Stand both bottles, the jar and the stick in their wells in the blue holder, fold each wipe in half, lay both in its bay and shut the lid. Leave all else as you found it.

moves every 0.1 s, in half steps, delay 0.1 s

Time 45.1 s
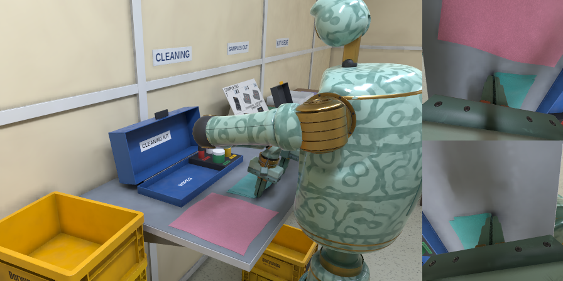C519 R575643565482598511583521449002e639560597 L545644515482598511416479550003e501568465

R505498496494500492511 L505498498497500493511
R510496493490500483523 L510496493491500484523
R508486494489500481500 L508488494488500479500
R503476492490500483500 L503476492489500481500
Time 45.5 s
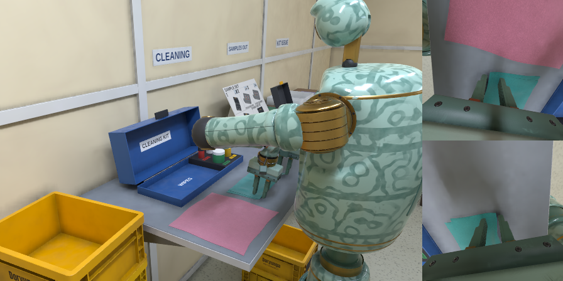C519 R576643564490599506585512448025e637559597 L546644514489599506415488551026e501569464

R484470474492500488500 L485468476492500488500
R464468453 L464468455
R446474432499500498500 L446476432
R436484419499500498508e379508495 L436484419499500498508
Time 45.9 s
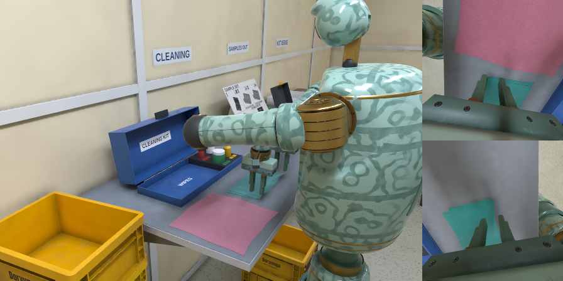C519 R571636557497600502585504448025e629558598 L541638507497600502414496551026e495566457

R430490413 L431490415
R432490412497502499513 L429490414497502499513
R433490414497502499500 L431490415
R432492416499500498507 L431492415497500499507
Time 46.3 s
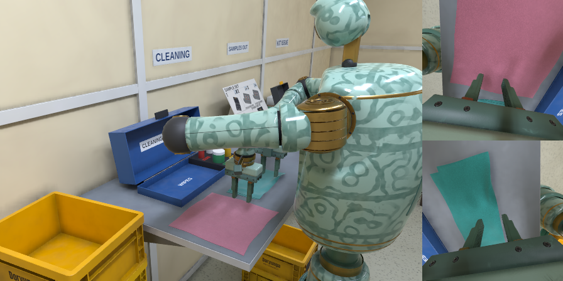C519 R556634538499600501585502447041e602561595 L526635488498600502415498552041e485561436

R431492415 L431492415
R430490413498500501500 L429490415
R433490414497500499500 L431490415497502499500
R435492417 L432492416
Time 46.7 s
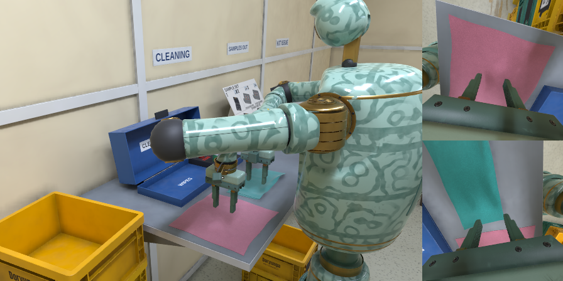C519 R541632519500600501585500447048e579563582 L511633470499600501415499552048e483555410

R442492429498502501500 L443492427
R455494443498502501503 L455494443498500501503
R475496469 L475496469
L491498491
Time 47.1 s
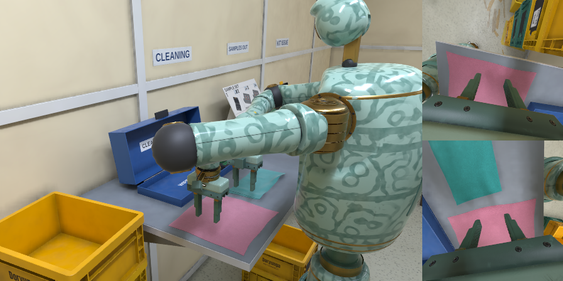C519 R530631504501600500584499446051e564564568 L500632455500600501415499553051e488552390

hold
R501500502 L501500502500500500500
hold
hold
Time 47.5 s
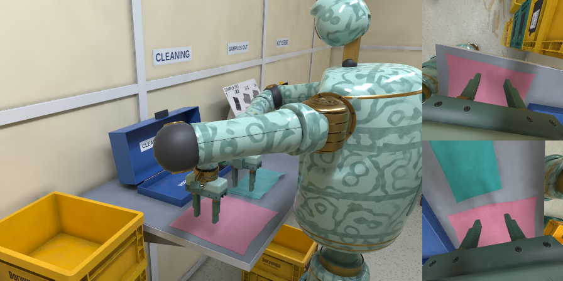C519 R530631504501600500584499446051e563564567 L500632455500600501415499553051e488551388

hold
hold
hold
R503520503 L496520502
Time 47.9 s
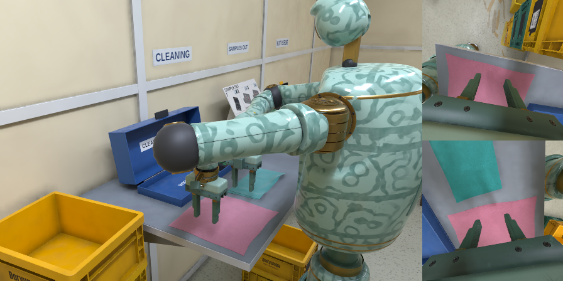C519 R530631504501600499584499446051e563564567 L500632455500600501415499553051e488551388

R508544508 L493542503
R508556508500498500500 L491556504500498500500
R504554505 L495556502
R503544501 L498544501
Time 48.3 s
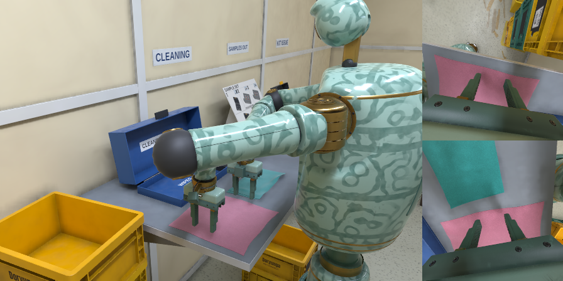C519 R531640506501600500585499447051e565569567 L498641456500600500415500552051e487555391

R503530501 L500530500
R503514501 L500514500
R502504499 L502504499
R502502499500500500497
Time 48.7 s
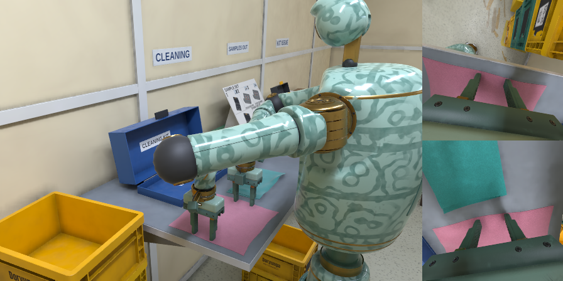C519 R531645506500600500585500447051e566573566 L498646456500600500415500552051e487559392

R502502499500500500496 L500504500500500500497
hold
R502502499499500498503 L500502500
hold
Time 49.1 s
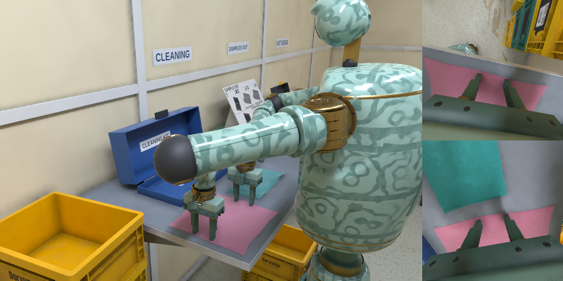C519 R531646506500600500585500447047e566573566 L498646456500600500415500552048e487559392

hold
R500502500500500500490 L500502500500500500490
R500502500500500500490
R499502498499500498490 L499502503501500502490
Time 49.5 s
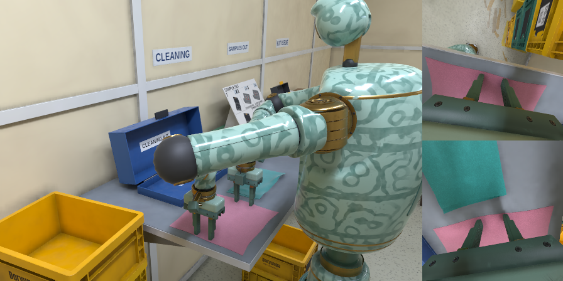C519 R531646506500600500585500447040e566573566 L498647456500600500415501552038e487559392

R501502497499500498490 L500502504503500501490
R500504496497500499490 L500502504503500501490
R500502496498498501490 L500502504501500502490
R500502496500498500490 L502500504500500500491
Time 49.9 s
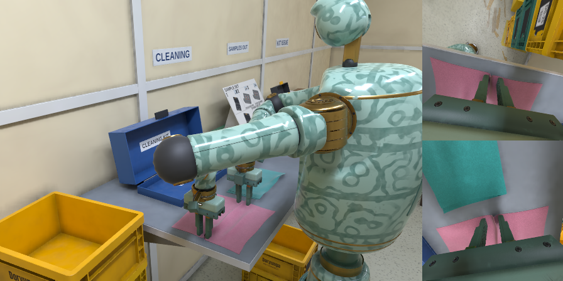C519 R530646505500600500584500446021e565573566 L498647456500600500415500552019e487559393

R500502496499500498490 L502502504502500499491
R500502496499500498492 L502502504503500501495
R499502498500500500494 L502502504501500502495
L499502503500500500500
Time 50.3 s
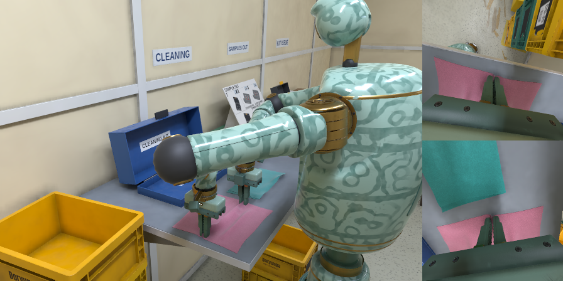C519 R531646505501600500585499447003e565573566 L499647457500600500415500552003e487559393

R498502501
hold
R498498501 L499496503
R495472504502498504500 L499470503503500503500
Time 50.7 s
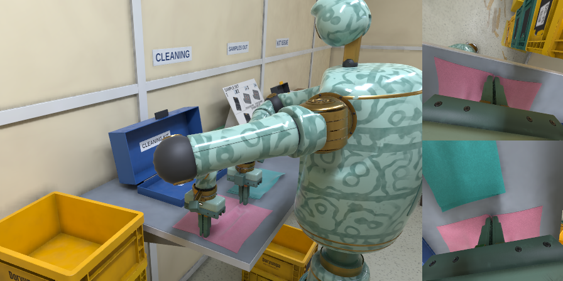C519 R530645505501600500585499447003e565573566 L498646457500600500415500552003e487559393

R494440507502498505500 L496438502505498506500
R494414507503496507500 L497414497506496508500
R492404508506496508500 L496404500506496508500
R484404514509496509500 L487404506504498509500
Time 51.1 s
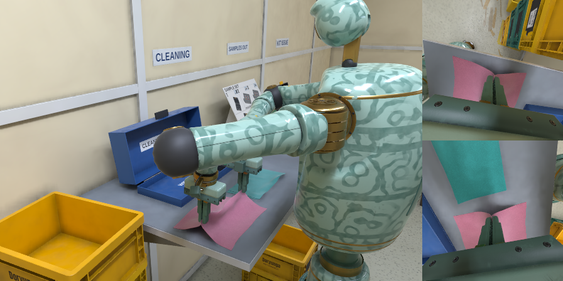C519 R529631506496600502586505448003e564565568 L498632457495600504414494550003e488554389

R472410521507496510500 L474410511504498509500
R453426532506498508500 L458424523506496508500
R435444542506498508500 L441440535506496508500
R423466548506496508500 L427464543504496509500
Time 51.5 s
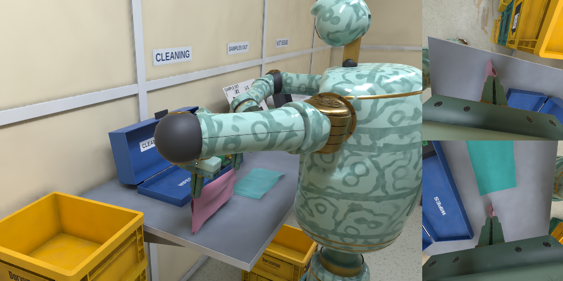C519 R521614512488599507586513451003e564551570 L490614461488599508413485548003e489546386

R419488549506496508500e496492495 L426486546504496509500
R446514535505498506500e495514494 L448514532505498506500e488502527
R480538513 L479538512
R517550488 L517550490502500504500
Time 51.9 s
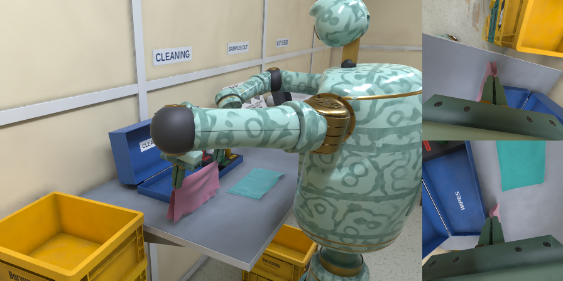C519 R507614520484598510586519453003e563550569 L477615469483598511413480546003e487545392

R544554472 L545556473
R555554467501500502500 L555554467
R557554466 L556554464
R557552466 L557554466
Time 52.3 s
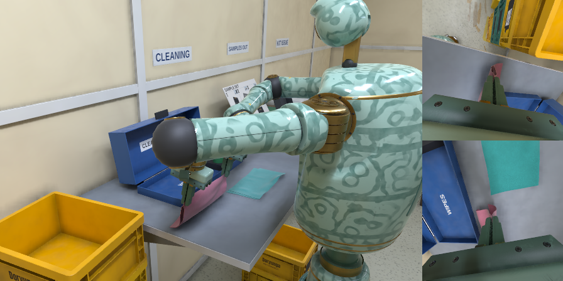C519 R516625515483598510586520453003e563555569 L486626463482598511413479545003e488549389

R557552466 L557554466
R557552466 L557552466
R559550465 L557550466
R555546467 L555548467
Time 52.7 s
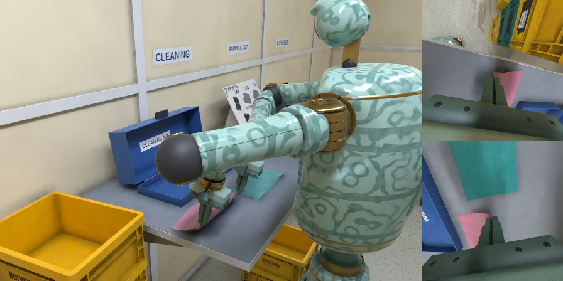C519 R528637507483598510586520453003e563563567 L499637456482598511413479545003e489556386

R546538471 L549542472
R527522481 L528524483
R510508493
hold
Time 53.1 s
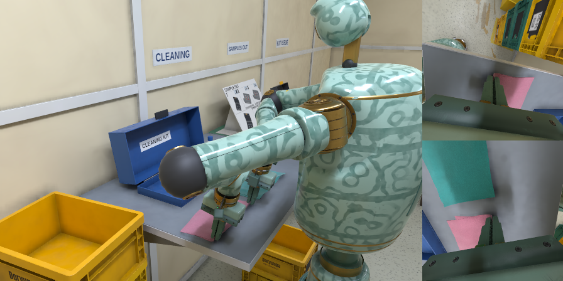C519 R536643502483598510586520453003e562569564 L507644451482598511413479545003e491562384

hold
L502498499
R500498500499500498511 L502498499499500498511
R505498498494500492500 L505498498496500491500
R509496496491500484518 L509496496491500484518
